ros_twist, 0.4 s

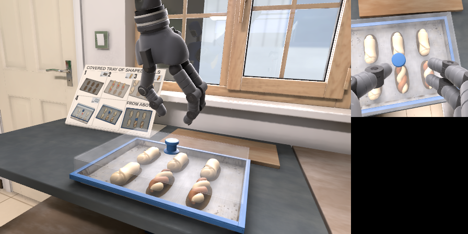R 274 -857 183, 21 -35 -91, -77 -63 6, 58, tips 0 -41 176, 15 39 178, -15 39 178. Base. Camera -160 -711 281, 92 -31 -24, -31 -95 5

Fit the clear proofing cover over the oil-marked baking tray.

finished: true
